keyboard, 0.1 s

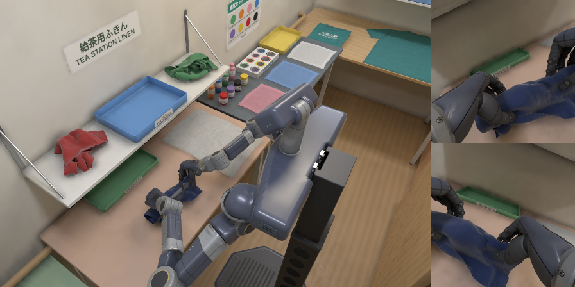R -144 1198 922, -34 93 -17, -77 -17 61, 18, tips 15 19 126, 22 52 126, 4 53 127, -13 50 122, -28 49 109. L -227 1198 812, 5 94 33, 78 17 -60, 47, tips 15 -8 124, 21 -69 125, 4 -70 126, -13 -69 121, -28 -90 109. Base. Camera 1279, 0 72 69, 100 0 0

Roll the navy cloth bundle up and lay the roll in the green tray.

R> x15 L> x14
